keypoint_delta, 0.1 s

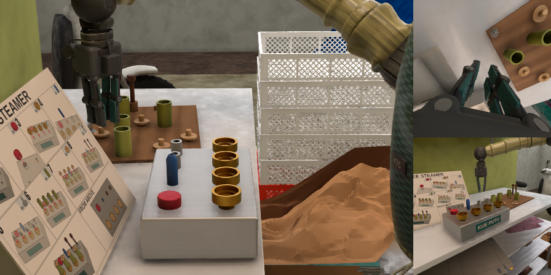R -218 446 1326, 1 100 0, 71 0 70, 21. Camera 581, -1 35 94, 100 2 0

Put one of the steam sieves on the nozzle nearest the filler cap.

R464519542498500502498500502
